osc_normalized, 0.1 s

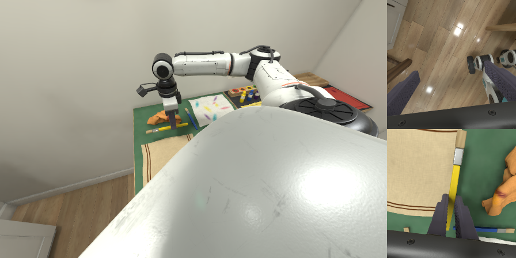R 423 -336 902, 0 0 -100, 78 -63 0, 13. L 303 356 1054, 0 0 -100, -3 -100 0, 128. Base. Head -54 49. Camera 116 -64 1330, 38 -54 -75, -81 -58 0

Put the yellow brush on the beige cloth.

[0.035, 0.047, 0.002, 0.000, 0.002, 0.029, 0.85, 0.000, 0.000, 0.000, 0.000, 0.000, 0.000, -1.00, 0.000, 0.000, -0.030, 0.000, 0.000]
